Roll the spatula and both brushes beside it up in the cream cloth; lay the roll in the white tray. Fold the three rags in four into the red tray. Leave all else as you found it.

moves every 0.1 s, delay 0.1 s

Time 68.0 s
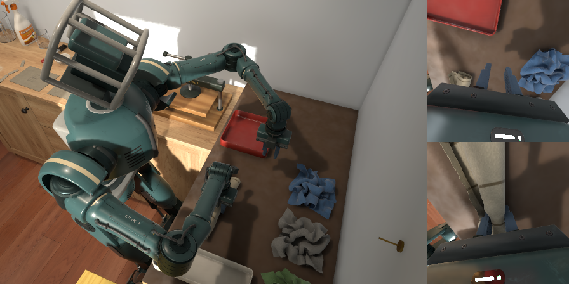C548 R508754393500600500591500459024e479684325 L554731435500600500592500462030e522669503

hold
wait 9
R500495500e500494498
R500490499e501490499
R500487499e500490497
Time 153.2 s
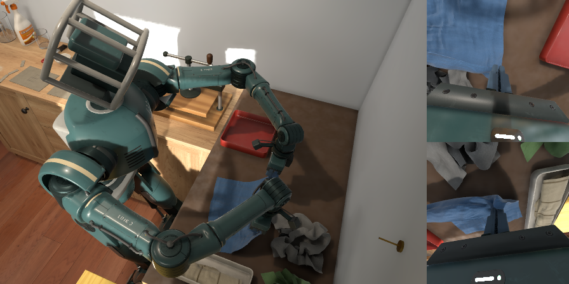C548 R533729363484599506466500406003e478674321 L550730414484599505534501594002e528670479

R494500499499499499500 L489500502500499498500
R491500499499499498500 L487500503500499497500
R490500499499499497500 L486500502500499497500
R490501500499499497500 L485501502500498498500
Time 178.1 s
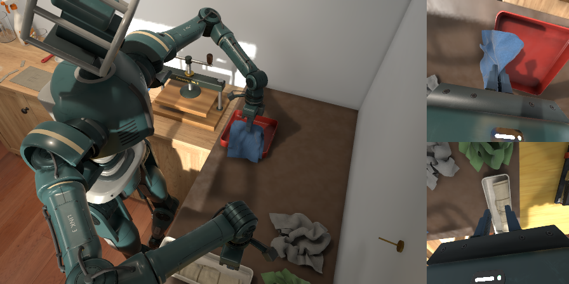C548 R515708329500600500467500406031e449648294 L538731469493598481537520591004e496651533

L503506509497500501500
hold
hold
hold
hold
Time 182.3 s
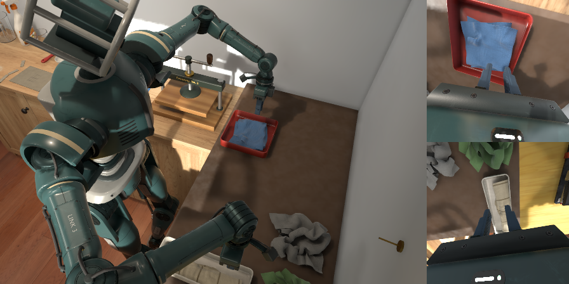C548 R515708329500600500467500406031e449648294 L550730494495599484537517591026e492650536

hold
hold
L503497484500497500500
L506495469501495500500
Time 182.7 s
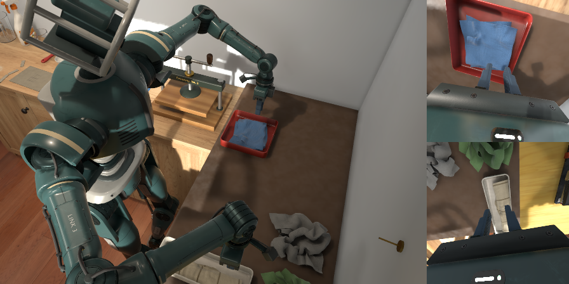C548 R515708330500600500467500406031e449648294 L551730489495599484535517592026e493650536

L508494462502494500500
L508494460502494500500
L507494459502494500500
L507494458502493500500e525497479
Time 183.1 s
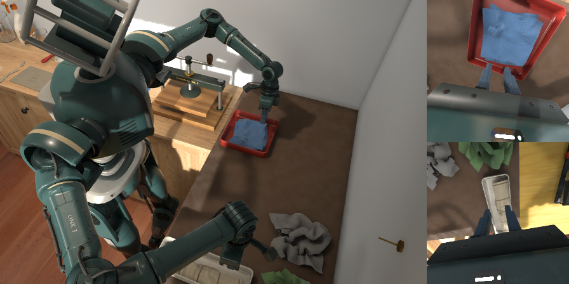C548 R515708329500600500467500406031e449648294 L554727472496599487526514596026e502651529

L508495456502493500500
L507495456502494499500
L506496455501494499500
L506496455501494500503
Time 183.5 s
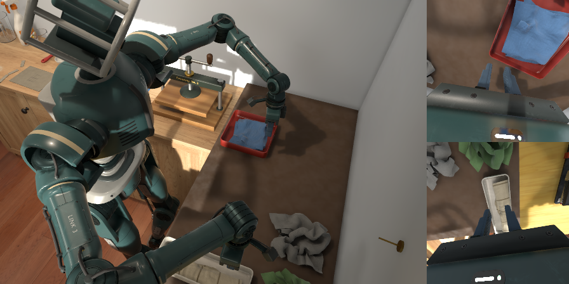C548 R515708329500600500467500406031e449648294 L556725455498599489518511598026e513650517

L506496455502494500500
L506497454502494500500
L505497454501494500500
L504498454502493499500e518497460
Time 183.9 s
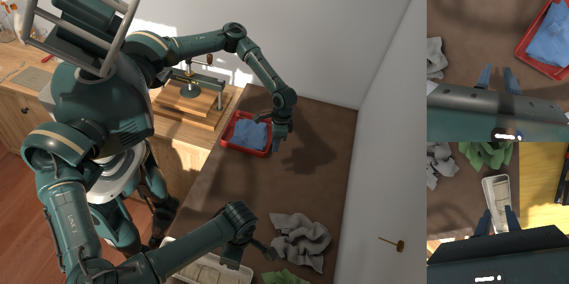C548 R515708329500600500467500406031e449648294 L558724434498600491509509599029e522651502

L504498455502493499500
L504497454501494500500
L502499454501494500500
L501500455502493499500
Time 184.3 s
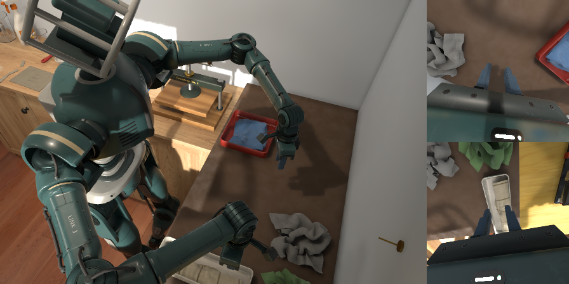C548 R515708329500600500467500406031e449648294 L559724412499600495497505600029e528651483

L501499455502493499500
L500499456502493500500e501501455
L498501457502493500500e498500455
L496502459502493499500e495502457
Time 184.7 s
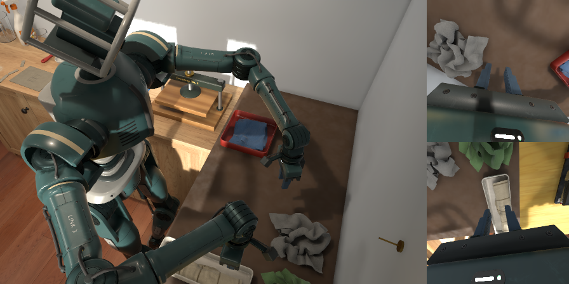C548 R515708329500600500467500406031e449648294 L559724393499600498486502599029e528652462

L495502461502493499500e493505457
L494502465501493500500e491502463
L496501479501496500500e493501478
hold
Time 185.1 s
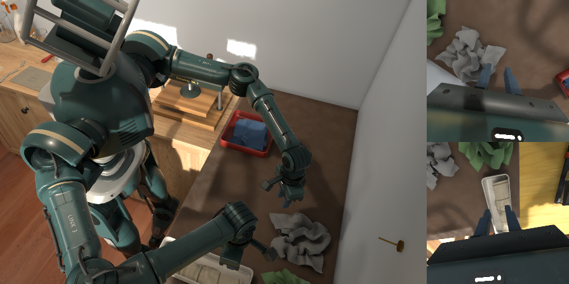C548 R515708329500600500467500406031e449647294 L557724381500600500479500598029e525653447

hold
L500500500
L500501499
R500504500e499506499 L500504499e500505500
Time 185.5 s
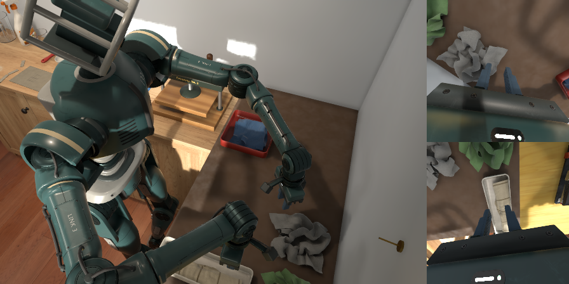C548 R515708329500600500467500406031e449647294 L557724381500600500479500598029e525654447

R500511500e499513499 L500511500e500511501
R500519500e499519499 L500519501e500518501
R500524500e499521500 L501524500e500522500
R500526500e500523500 L500526500e500524500
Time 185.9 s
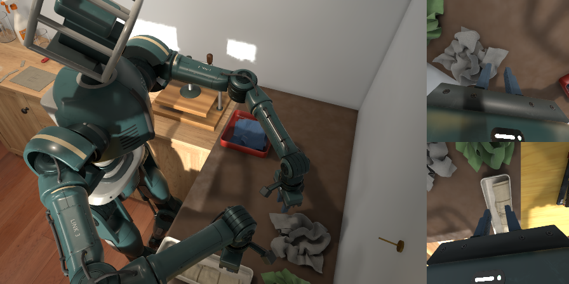C548 R514717329500600500467500406031e449655294 L557733381500600500479500598029e525661447

R500524500e499523500 L500524500e500523501
R500522500e499523500 L500522500e500522501
R500522500e499522500 L500522500e500522501
R500522500e499522500 L500522500e500522501
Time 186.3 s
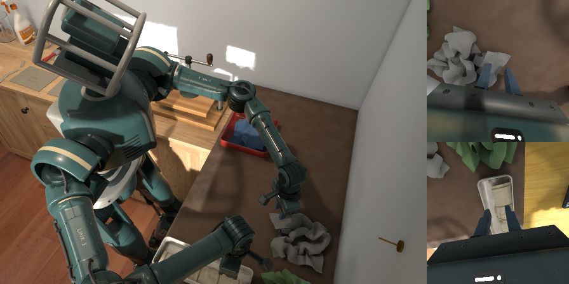C548 R515726329500600500467500406031e449665294 L557742381500600500479500598029e525671447

R500521500e499522500 L500521500e500521501
R501516500e499520499 L500516500e501519502
R500508500e500512500 L500508500
hold
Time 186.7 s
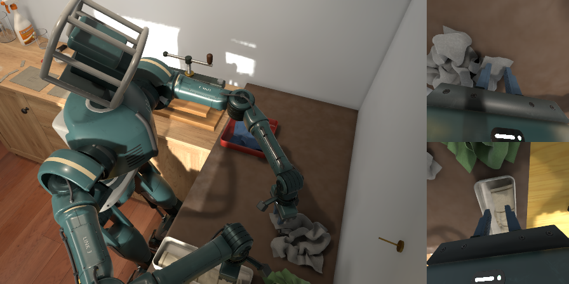C548 R515733329500600500467500406031e449673294 L557749381500600500479500598029e525679447

hold
R500501500
hold
L500501500
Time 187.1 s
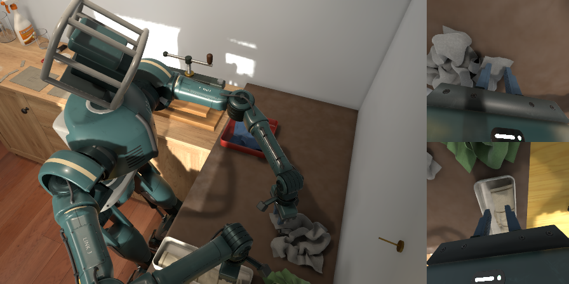C548 R515733329500600500467500406031e449673294 L557749381500600500479500598029e525678447

L500507501
L500516501
L500518501
L499514501
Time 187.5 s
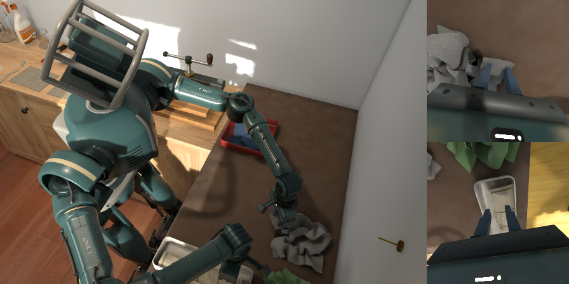C548 R515733329500600500467500406031e449673294 L557754381500600500479499598029e524681446

L500508500499500499500
hold
hold
hold
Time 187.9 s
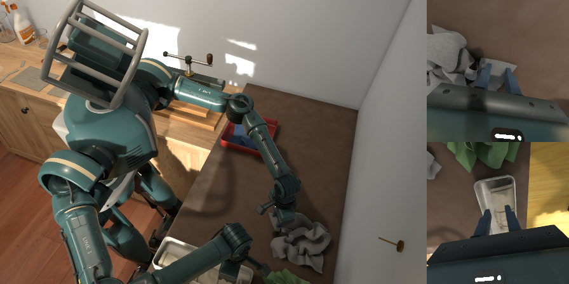C548 R514733329500600500467500406031e449673294 L557755381501600499479501598029e524682447

L500504500500500500497
L500504500500500500495
hold
hold
L500504501501500501497
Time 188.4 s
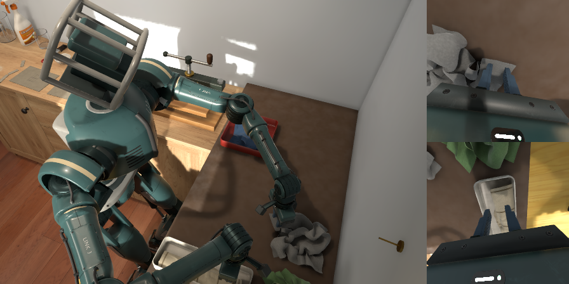C548 R514733329500600500467500406031e449673294 L557755381501600499479501598024e524682447

L500504501501500501495
hold
hold
L499504501500500500497
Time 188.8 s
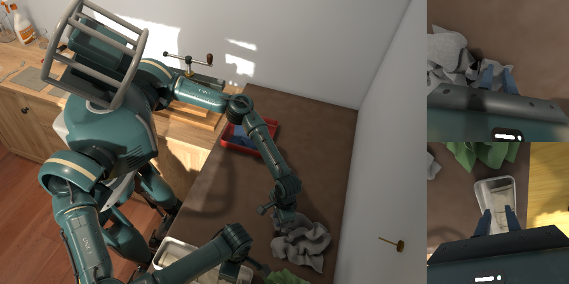C548 R514733329500600500467500406031e449673294 L557755381500600500479500598020e524682446

L499504501500500500495
hold
hold
L500504501501500500497
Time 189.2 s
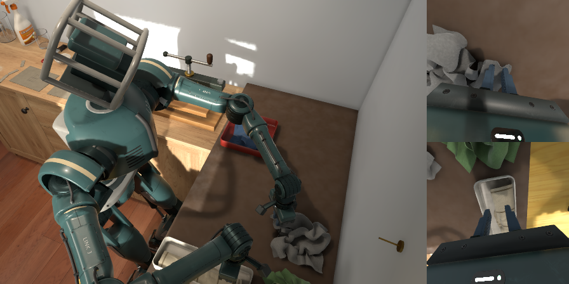C548 R514733329500600500467500406031e449673294 L557755381500600499479501598016e524682447

L500504501501500500494
hold
hold
hold
L499504501500500500497
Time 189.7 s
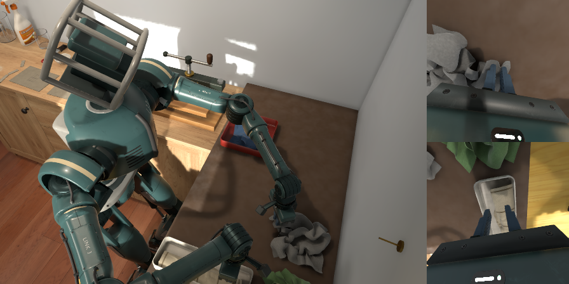C548 R514733329500600500467500406031e449673294 L557755381500600500479501598007e524682446

hold
hold
L500504501501500501503
hold
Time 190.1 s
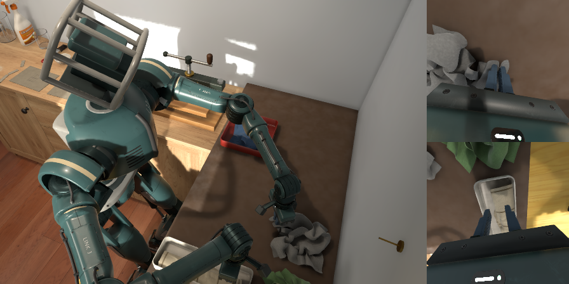C548 R514733329500600500467500406031e449673294 L557755381500600500479501598008e524682446

hold
L500500500500500500500
hold
L501501500500500500497
hold
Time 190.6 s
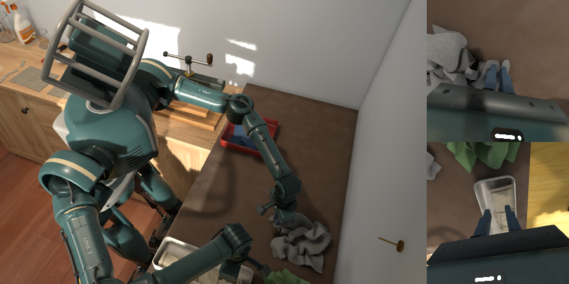C548 R515733329500600500467500406031e449673294 L557755381500600500479500598008e524682446

hold
L500501500500500500506
L500501500500500500495
hold
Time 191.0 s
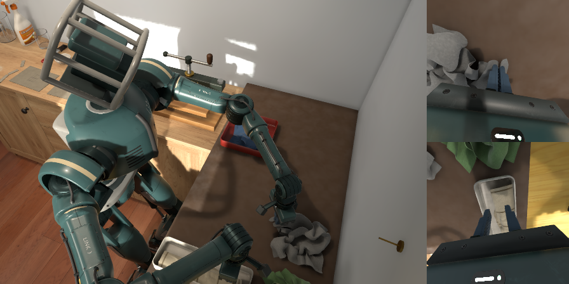C548 R515733329500600500467500406031e449673294 L557755381500600500479500598006e524682446

hold
hold
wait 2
L496496509500503500500
L493492518500506500500
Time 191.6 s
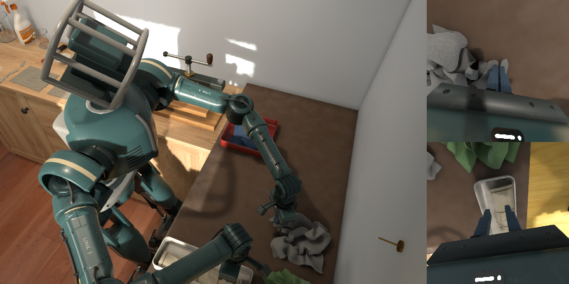C548 R515733329500600500467500406031e449673294 L557755381500600500479500598002e525682448

L492491524500507500500
L491493525500507500500
L489495526501506501500
L488496527501506501500
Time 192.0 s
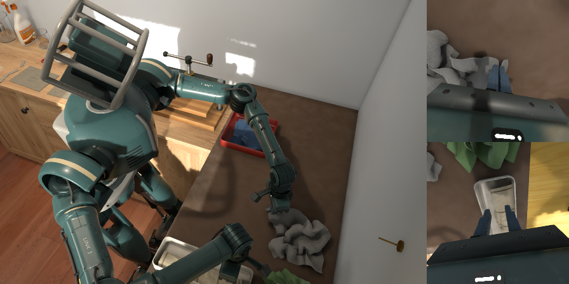C548 R515733329500600500467500406031e449673294 L552752393500600500491500600002e528679462

L488497528500506500500
L488498528500506500500e501492529
L487499527500505500500
L486499527501505501500
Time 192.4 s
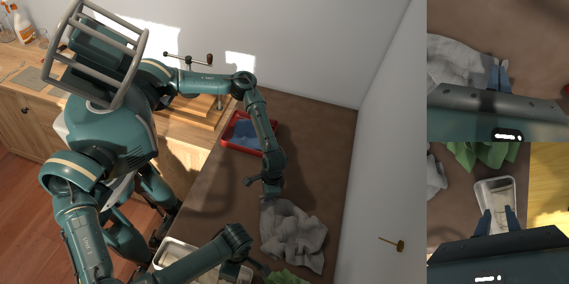C548 R515733329500600500467500406031e449673294 L548751404501600500498500600002e528676476

L486499527501505501500
L486500526500505500500
L486501525500505500500
L485501525500505501500
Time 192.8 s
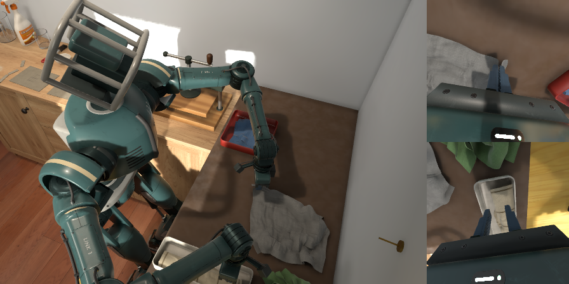C548 R515733329500600500467500406031e449673294 L541750417500600500507500600002e527675488

L485501524501505500500
L485501522501505500500
L485502520500505501500
L486502517500504500500
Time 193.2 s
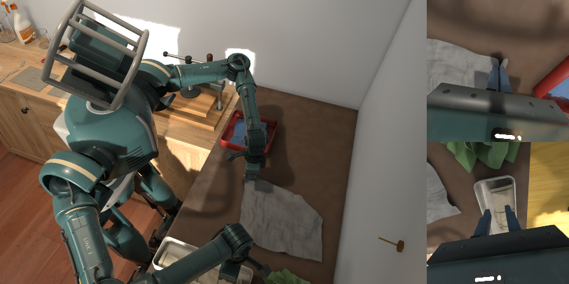C548 R515733329500600500467500406031e449673294 L535750426500600500514500599002e523675498

L491501510500502500500
hold
hold
hold
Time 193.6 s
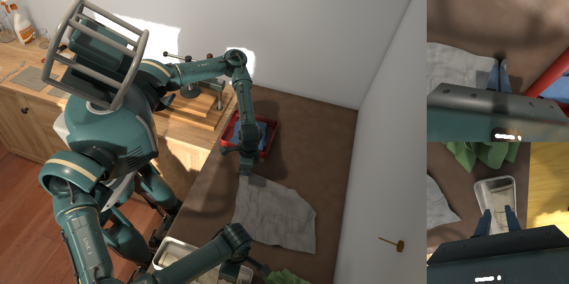C548 R515733329500600500467500406031e449673294 L532751430500600500516500599002e522675501

hold
R501500510 L500500500500501500500
R502501521
R503501527
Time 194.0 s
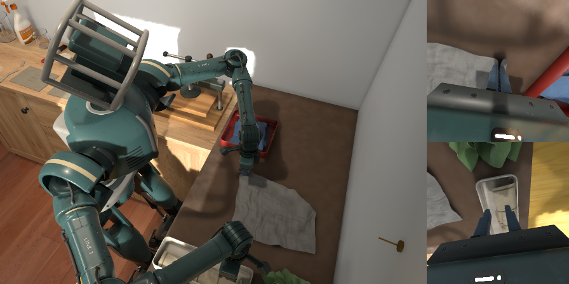C548 R515733334500600500467500406031e451673295 L532751429500600500517500599002e522675501

R504501529500499500500
R504502530
R504503531
R504504532
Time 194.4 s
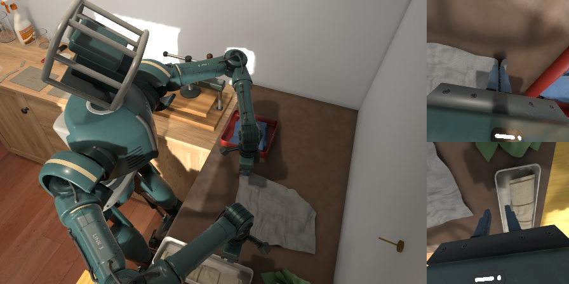C548 R517734347500600500467500405031e459674300 L532751430500600500517500599002e522675501

R503506533
R503507533500499500500e519501517
R503509534e519503519
R504512532e518504519
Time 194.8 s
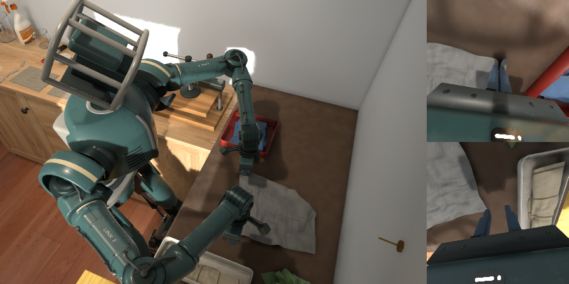C548 R519737363499600500468499405031e467675308 L532750429500600500517500599002e522674501

R503515530e516506518
R503519526501499500500e513510516
R502521522e511514516
R501525515e507515512
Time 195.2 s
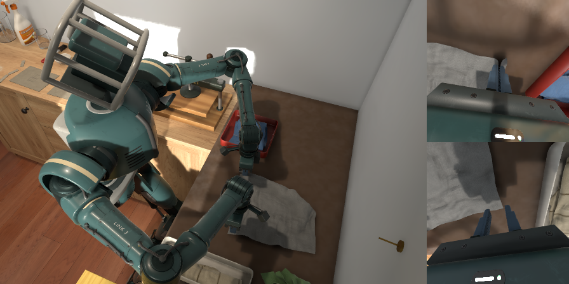C548 R520745373499600500469500405031e474680315 L532751430500600500517500599002e522675501

R501524509500499499500
R501518504
R500511501
R500508500
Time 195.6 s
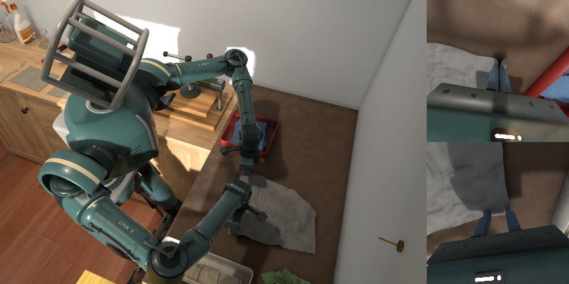C548 R521753375500600500470500405031e475684318 L532751430500600500517500599002e522675501

R500507500
R500504500
hold
hold
R500504500500500501493 L500500498500501500500
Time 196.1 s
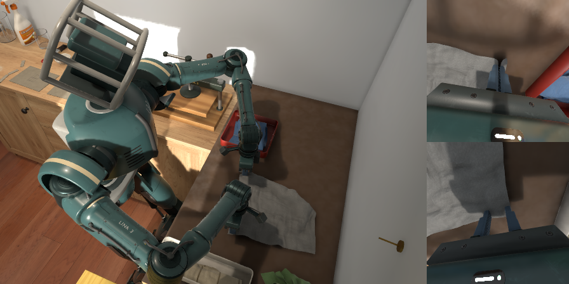C548 R521754375500600500470500405031e475684318 L532751429500600500517500599002e522675501

R500504500500500500490 L500500496500503500500
L501500496500504500500
R499504499500501501493 L501500496500503500500
L500500496500503500500
